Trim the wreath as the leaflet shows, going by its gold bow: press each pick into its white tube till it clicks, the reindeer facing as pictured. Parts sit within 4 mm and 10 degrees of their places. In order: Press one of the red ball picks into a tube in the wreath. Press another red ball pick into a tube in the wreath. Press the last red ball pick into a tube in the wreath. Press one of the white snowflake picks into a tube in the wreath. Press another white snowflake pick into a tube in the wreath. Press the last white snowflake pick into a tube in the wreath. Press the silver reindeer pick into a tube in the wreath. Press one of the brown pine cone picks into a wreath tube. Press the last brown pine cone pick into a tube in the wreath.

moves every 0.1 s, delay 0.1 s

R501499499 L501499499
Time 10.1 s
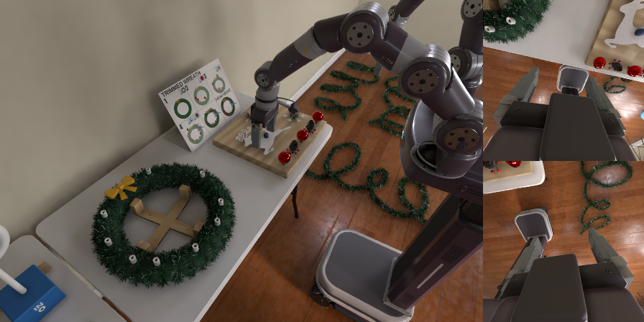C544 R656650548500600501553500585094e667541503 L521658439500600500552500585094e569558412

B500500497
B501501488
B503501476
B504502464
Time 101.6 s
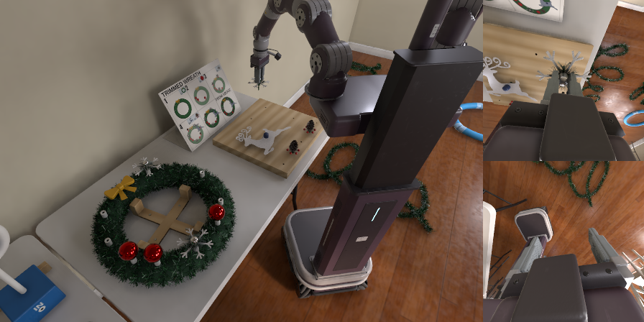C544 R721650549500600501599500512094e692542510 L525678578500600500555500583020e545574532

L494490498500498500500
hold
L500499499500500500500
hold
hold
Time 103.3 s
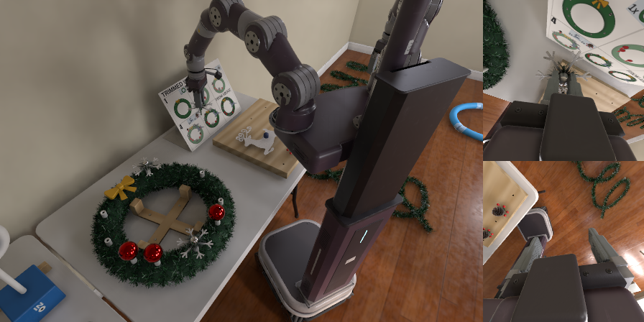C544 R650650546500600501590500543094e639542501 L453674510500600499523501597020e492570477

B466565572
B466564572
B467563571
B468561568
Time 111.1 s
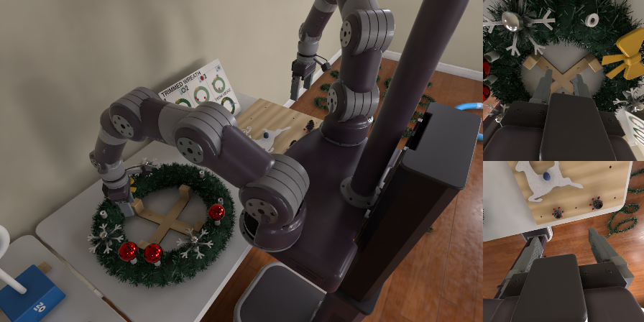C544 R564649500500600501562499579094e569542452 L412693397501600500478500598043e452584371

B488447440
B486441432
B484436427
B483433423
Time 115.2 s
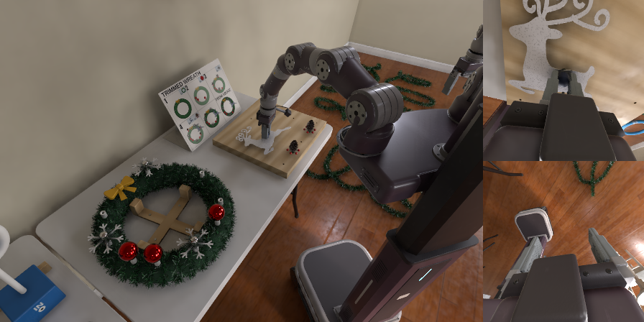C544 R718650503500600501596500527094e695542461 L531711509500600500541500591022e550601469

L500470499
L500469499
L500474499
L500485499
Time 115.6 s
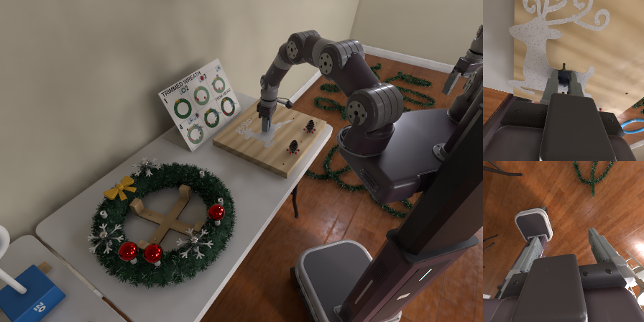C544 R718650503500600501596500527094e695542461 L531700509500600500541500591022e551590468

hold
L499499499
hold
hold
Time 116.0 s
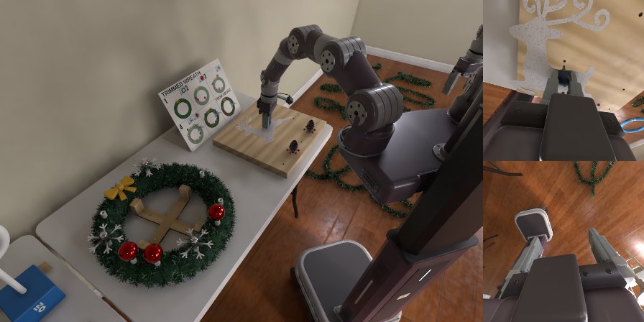C544 R718650503500600501596500527094e695542461 L531696509500600499541501591022e551587467

hold
L495494494
L487489487
L475486477
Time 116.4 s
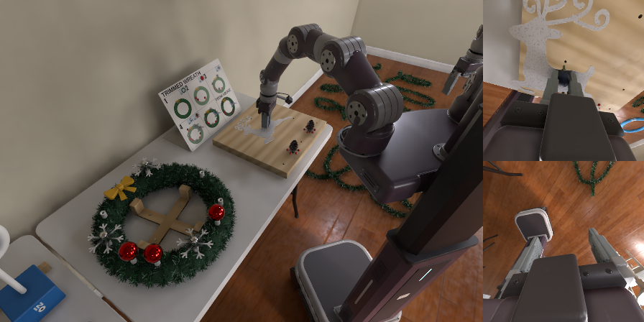C544 R718650503500600501596500527094e695542461 L530695508500600500541500591022e550586467

L467487469
L461489465
L459490463499499501500
L459491463
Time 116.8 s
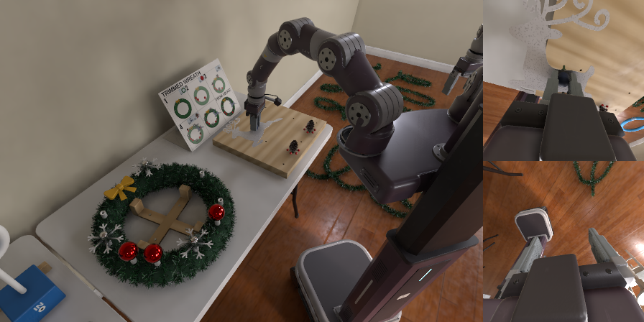C544 R718650503500600501596500527094e695542461 L515690496500600500541500591022e542580460

L459491463
L460491463499500502500
L460490462
L459490462
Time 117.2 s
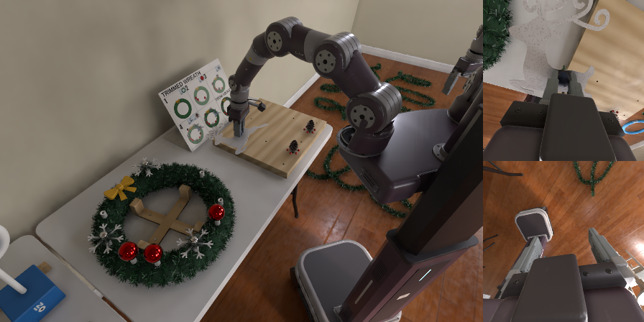C544 R718650503500600501596500527094e695542461 L498687481499600499540501591022e532577451

L459491463
L459491463499500501500
L459490464
L459491463
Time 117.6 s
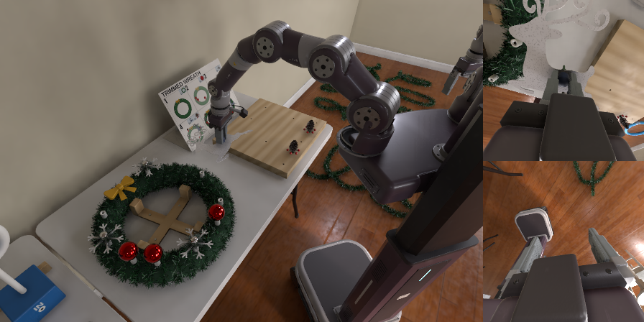C544 R718650503500600501596500527094e695542461 L480683466498600499541502591022e523577440

L460491463500499502500
L462491465
L465491468
L474494476499500501500
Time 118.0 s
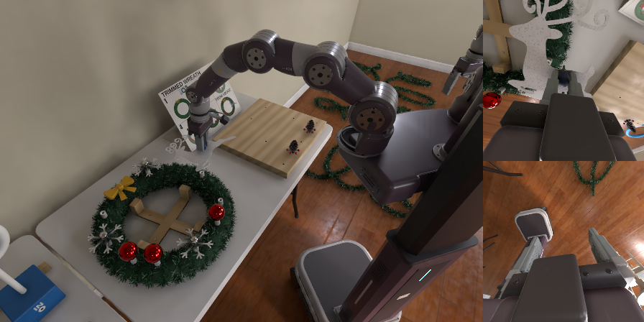C544 R717650503500600501596500527094e695542461 L462679450497600499540502592022e514580429

L483496484
L491497492
hold
hold
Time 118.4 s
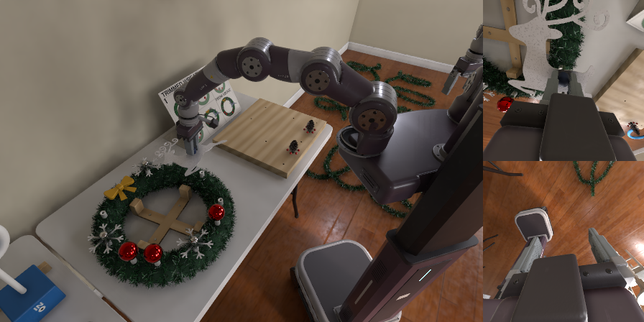C544 R717650503500600501596500527094e695542461 L457678446496600498540503592022e512582426

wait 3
L502499500
hold
hold
L501498499
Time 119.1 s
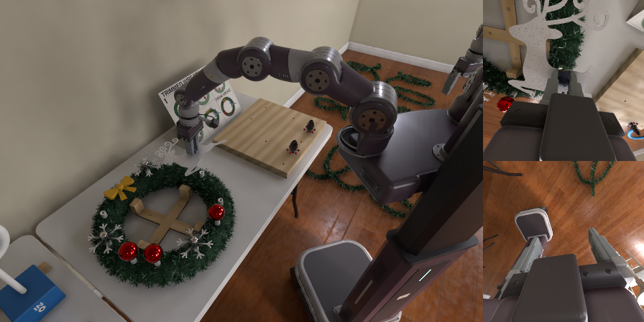C544 R717650503500600501596500527094e695542461 L457679446496600498540503592022e513582426

hold
L503499498
L513501491
L523503486
L519507488
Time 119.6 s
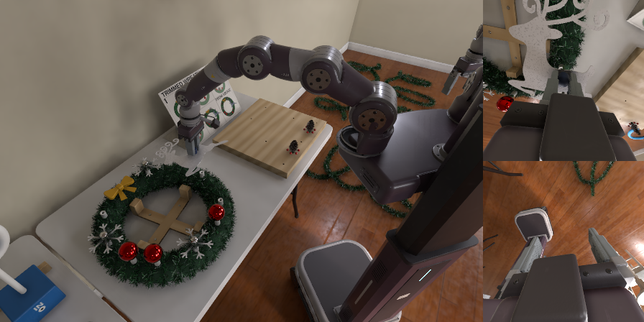C544 R717650503500600501596499527094e695542461 L460679444496600498540503592022e514578425

L508512495
L502515499
L500515500
L499511500
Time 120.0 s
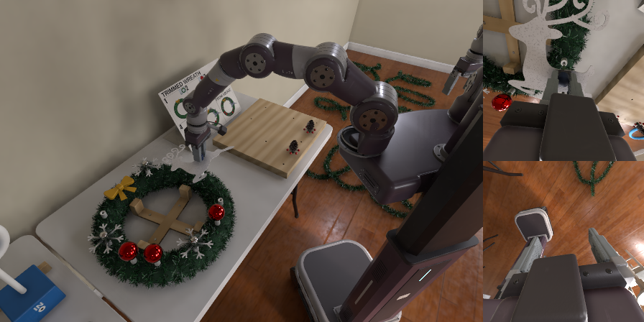C544 R718650503500600501596500527094e695542461 L464684442496600498540503592022e514580425

L499508500
L500504498
L502502496
L503500497
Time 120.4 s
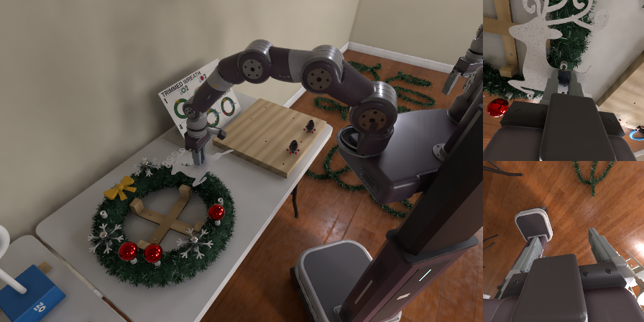C544 R717650503500600501596500527094e695542461 L463688442496600498540503592022e513583425

L504500499
L503500501
L501499503
L499499502
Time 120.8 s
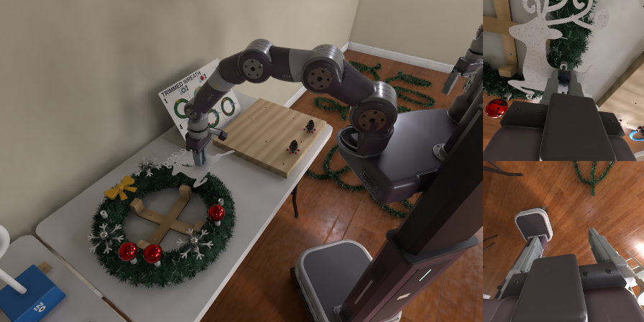C544 R717650503500600501596500527094e695542461 L464688442496600498540503592022e513583425

L497500500
L499501498
L502502498
hold
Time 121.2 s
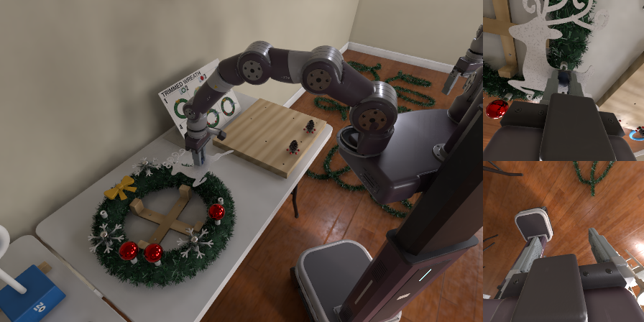C544 R717650503500600501596500527094e695542461 L463689442496600498540503592022e513584425

hold
hold
L501505499
L501511499
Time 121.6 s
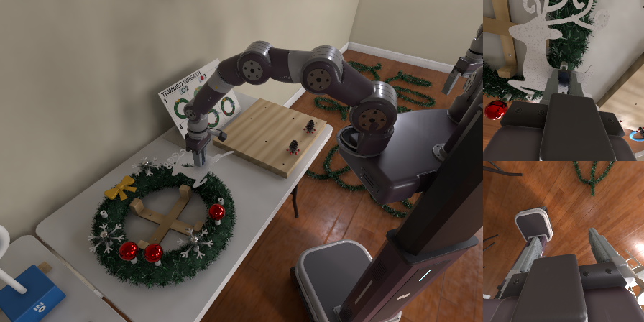C544 R717650503500600501596500527094e695542461 L463689442496600498540503592022e513584425

L501513499
L501509499
L501507499
L501506498
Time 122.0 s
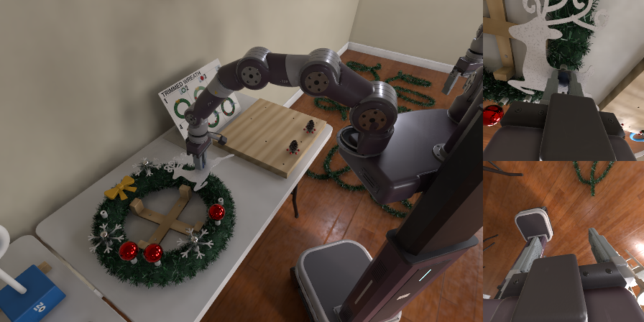C544 R718650503500600501596500527094e695542461 L463694442496600498540503592022e512588426

hold
hold
L501502499
L501498499
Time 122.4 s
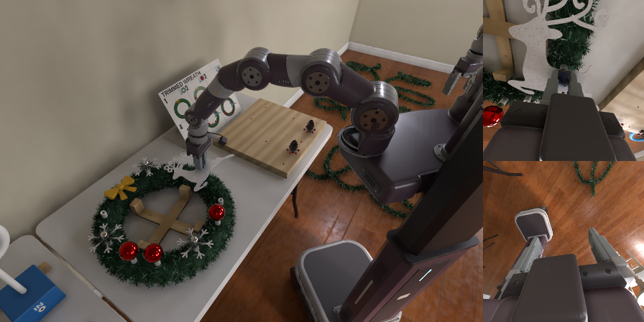C544 R718650503500600501596500527094e695542461 L463694442496600499540502592022e512588425

L501496499
L501493499
hold
hold
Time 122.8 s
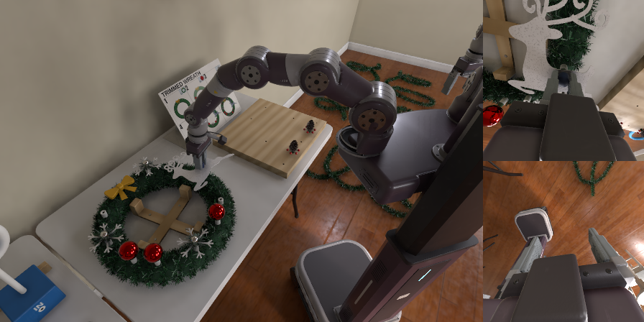C544 R717650503500600501596499527094e695542461 L464693442497600499540502592022e512587425

hold
hold
L500501500
L501504499499500501515
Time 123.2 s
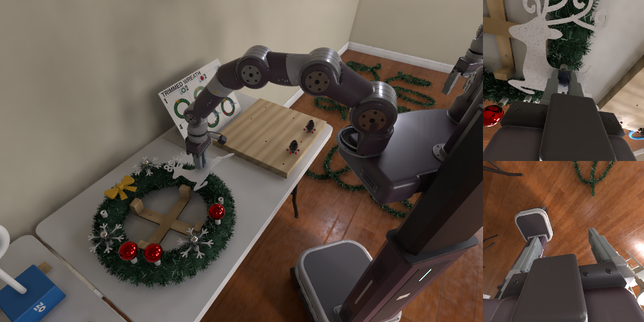C544 R717650503500600501596500527094e695542461 L463693442497600499540502592022e512587425

hold
hold
hold
L501498500
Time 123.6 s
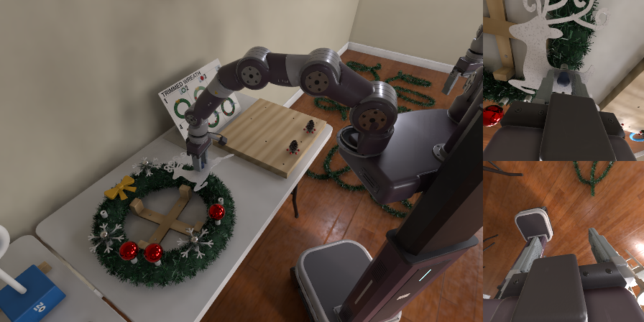C544 R718650503500600501596500527094e695542461 L464694442496600499540503592037e512588425

L502489500
L505479501
L515475507500501500500
L527478513500502499521
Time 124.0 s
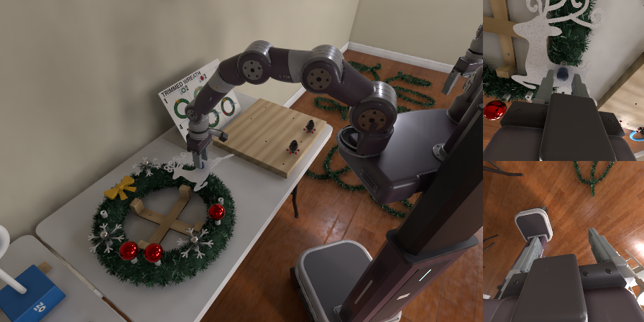C544 R717650503500600501596499527094e695542461 L466687443496600499540503591037e514581426

L540486519500503499500
L548496524500504499500
L553503526500505499500
L553505526500506499500
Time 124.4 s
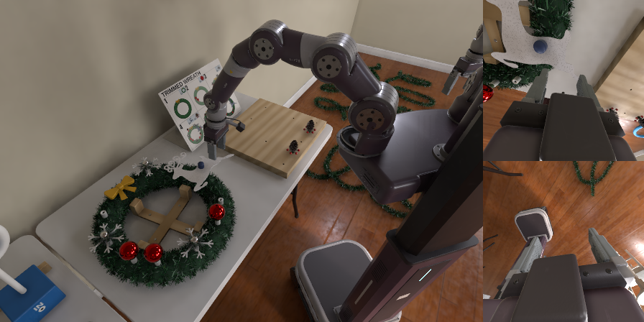C544 R718650503500600501596500527094e695542461 L482685451496600499544503590058e520573431

L553506526500506499500
L552507526501507498500
L553507526501507498500
L553507526501507498500
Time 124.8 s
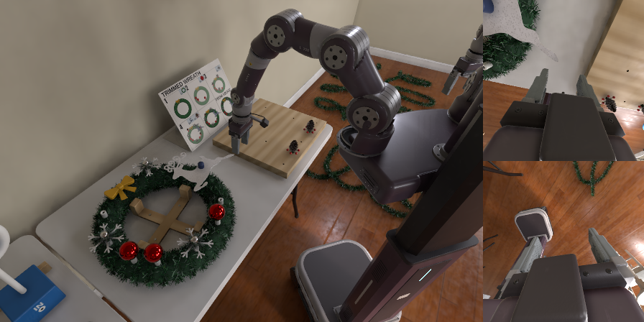C544 R718650503500600501596500527094e695542461 L504687462497600499553502585058e530569440

L553507526501507498500
L552507526500507498500
L553507525500507499500
L553506526501506499500
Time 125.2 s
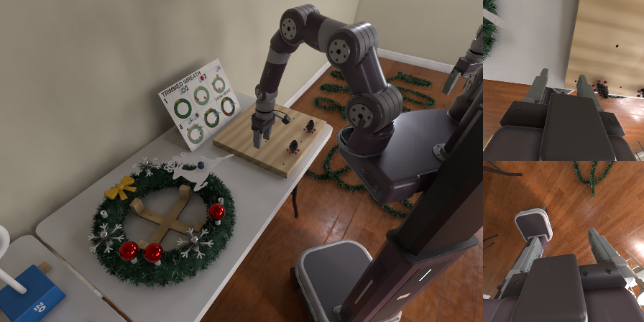C544 R718650503500600501596500527094e695542461 L526691472498600499561502579058e542569450

L552506526501506498500
L551507525501505498500
L550507525501505498500
L546506523500504499500
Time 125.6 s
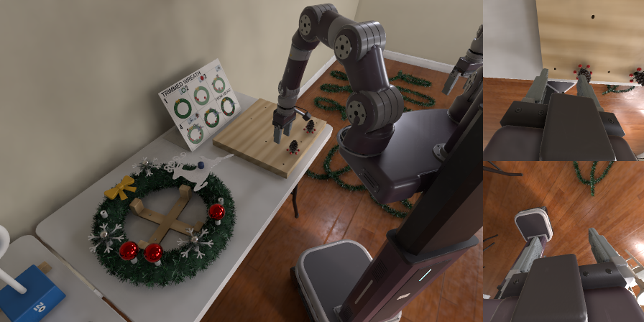C544 R718650503500600501596500527094e695542461 L547693483499600500567501574058e556571459

L535504518500503499500
L524503511
L512502505
L504500502
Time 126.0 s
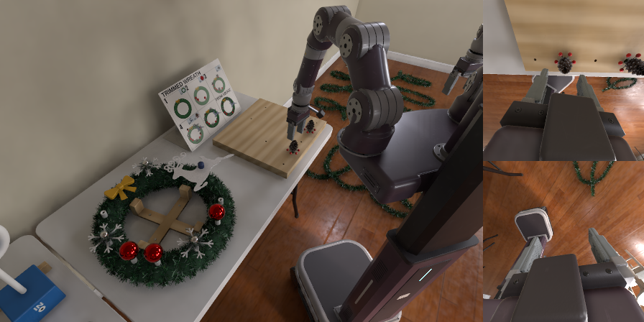C544 R718650503500600501596500527094e695542461 L561695489499600499570501572058e567573464

hold
hold
hold
hold
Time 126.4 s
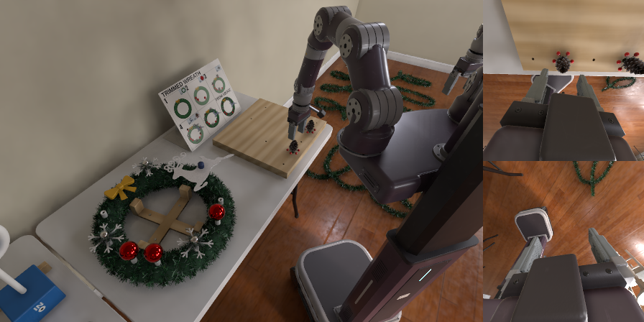C544 R718650503500600501596500527094e695542461 L561695490500600499570500572058e567573465

L499500499
L498500498
hold
hold
hold
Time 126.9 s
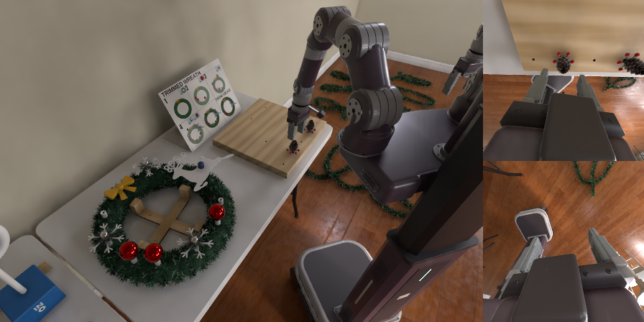C544 R718650503500600501596500527094e695542461 L561695490500600499570500572058e567574465

L500512499
L500526499
L500536498
L500538498
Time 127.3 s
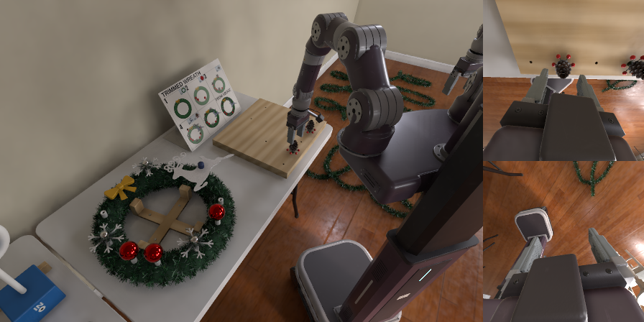C544 R718650503500600501596500527094e695542461 L561703490500600499570501572058e567578466

L500530498
L500519498
L500509499
hold
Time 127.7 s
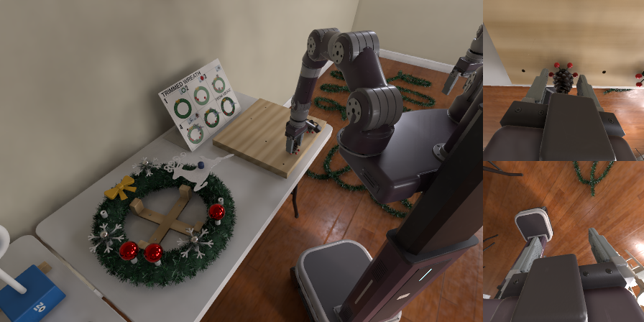C544 R718650503500600501596500527094e695542461 L561714489500600499570501572058e566590469

hold
L500499499501500500460
L500499499500500500460
L499499499500500500460
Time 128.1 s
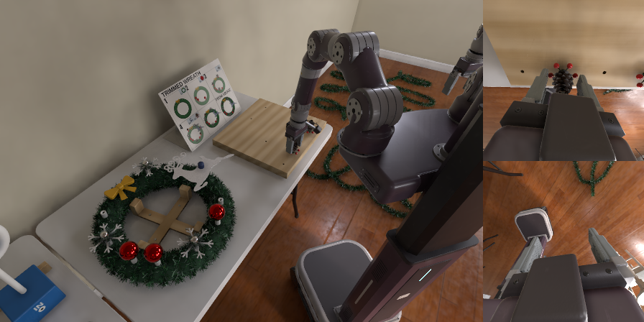C544 R718650503500600501596500527094e695542461 L561714489500600500570500572038e566591469

L499499499500500500490
L500498499500500500490
L500493499500500500490
L500485499
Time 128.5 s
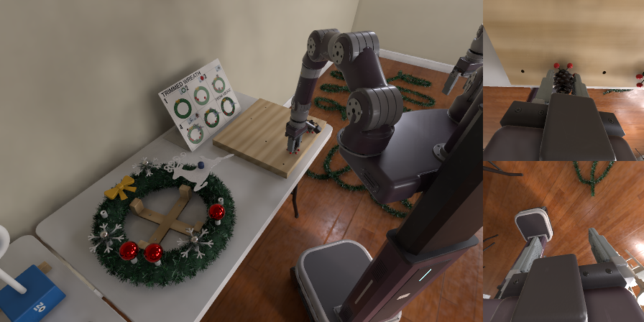C544 R718650503500600501596500527094e695542461 L561714490500600499570500572038e566590469

L500476499
L499470499
L499471499
L499475499
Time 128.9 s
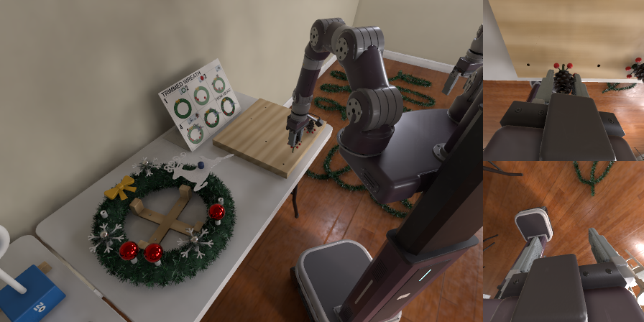C544 R718650503500600501596500527094e695542461 L561702489500600500570500572038e567580466

L500485499
hold
hold
hold
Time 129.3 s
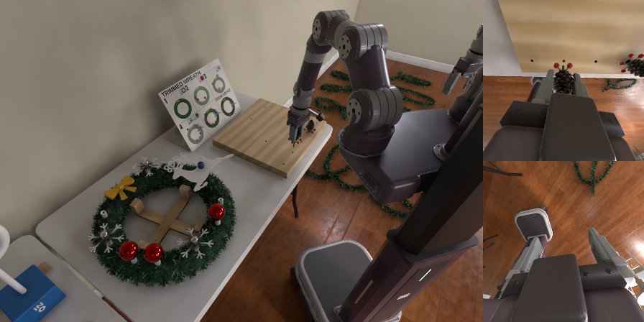C544 R718650503500600501596500527094e695542461 L561699489500600499570500572038e567576465

L493497492
L485495483
L475493472
L468492464
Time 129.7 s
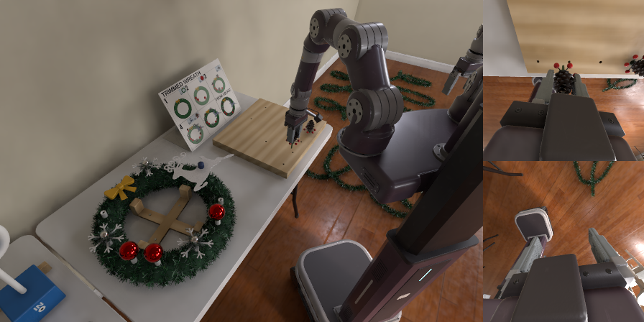C544 R718650503500600501596500527094e695542461 L557698485500600500570500572038e564575464

L463491459
L462490458
L462490458
L462490459
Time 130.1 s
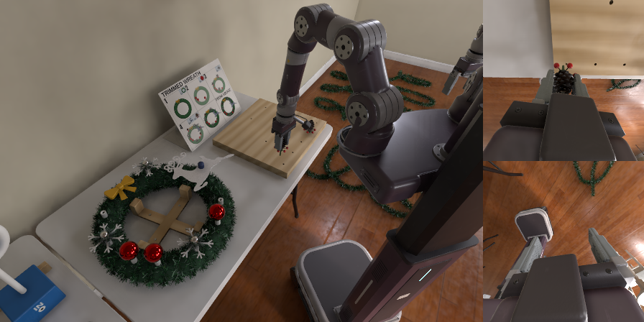C544 R718650503500600501596500527094e695542461 L542694469500600500570500572038e552570455

L462491458
L462491458
L462490458500499500500
L462490459
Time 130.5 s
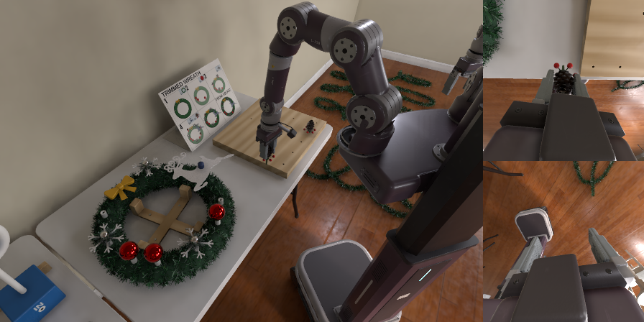C544 R718650503500600501596500527094e695542461 L523690450500600501569499572038e536565439

L462490458
L462490457
L462490458
L461490458
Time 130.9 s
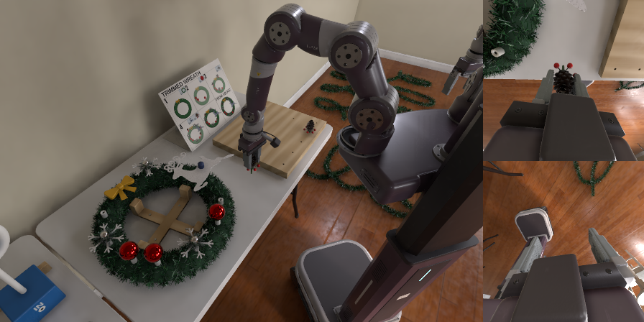C544 R718650503500600501596500527094e695542461 L509686436501600501569499572038e529563428

L462491458
L462491458
L464492460
L467492463
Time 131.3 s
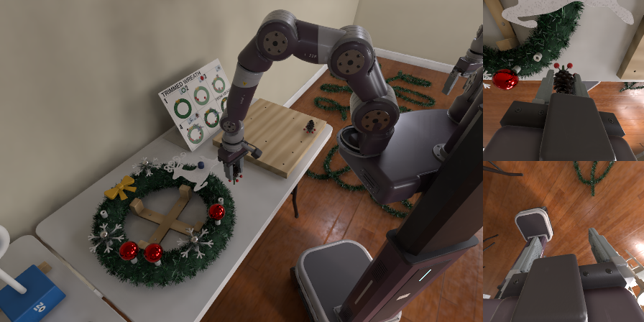C544 R718650503500600501596500527094e695542461 L491682417501600501569499572038e521563411

L475494471
L483495481
L492497491
hold
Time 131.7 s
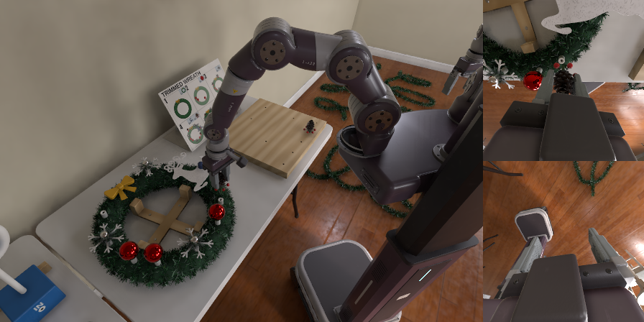C544 R717650503500600501596500527094e695542461 L484681409500600500569500572038e519564405

L500499499
hold
L500501499
L501508500
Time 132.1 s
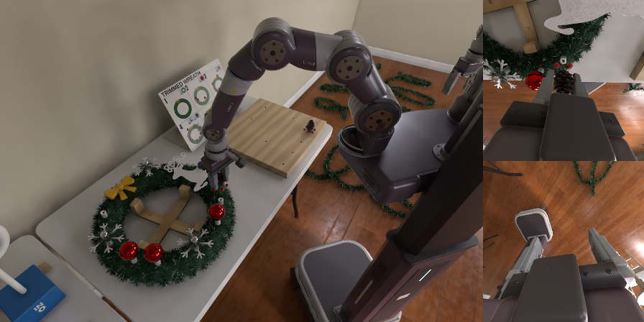C544 R718650503500600501596500527094e695542461 L483681408500600500569500572038e519564405

L501516500
L500518500
L500515499
L500511500
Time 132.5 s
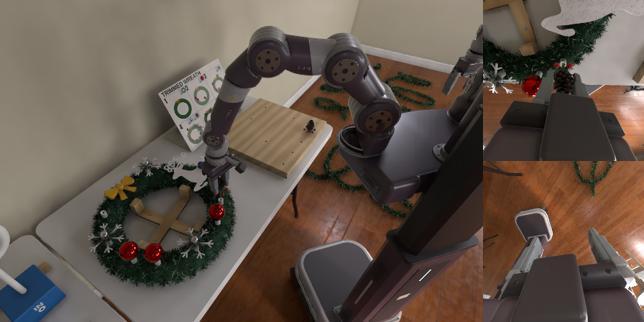C544 R717650503500600501596500527094e695542461 L483687408500600500569500572038e517568405

L499508501
L499504499
L501504497
L502503497
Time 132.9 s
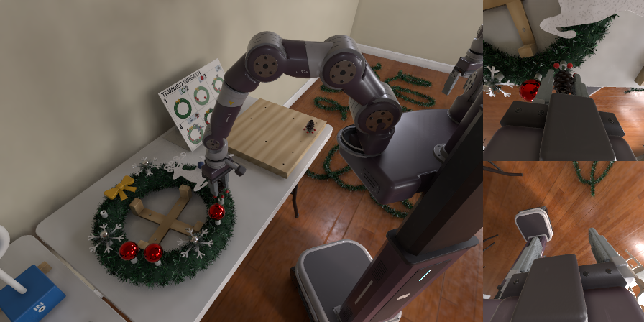C544 R718650503500600501596500527094e695542461 L483690408500600500569500572038e515571405

L504503498
L503503500
L501501502
L499500502
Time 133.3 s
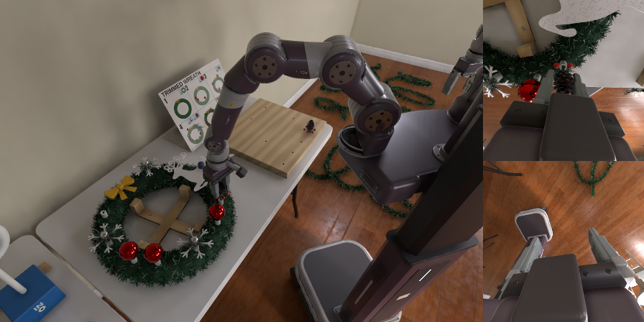C544 R717650503500600501596500527094e695542461 L484691408500600500569500572038e515571405

L498500501
L499501500
L501501499
L501501498
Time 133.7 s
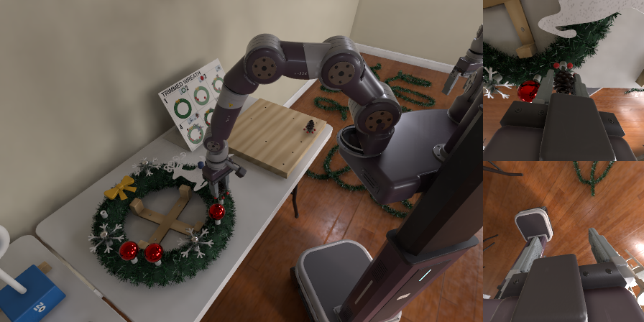C544 R718650503500600501596500527094e695542461 L483691409500600500569500572037e515572405

hold
hold
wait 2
L501499500
hold
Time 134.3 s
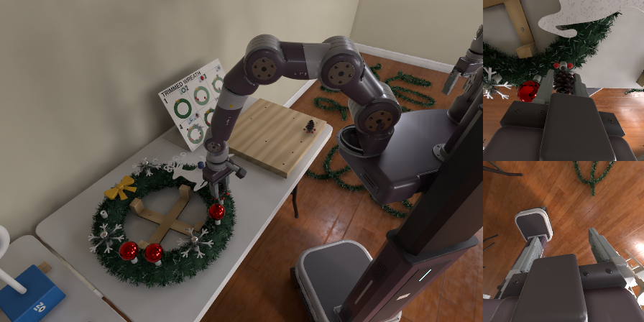C544 R718650503500600501596500527094e695542461 L483692408500600500569500572037e515573405

L502499500
hold
hold
L501505500
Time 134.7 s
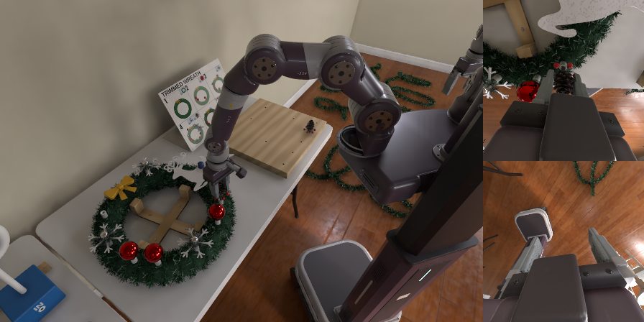C544 R717650503500600501596500527094e695542461 L483692408500600500569500572037e515572405

L501511499
L501513499
L501510500
L501507500
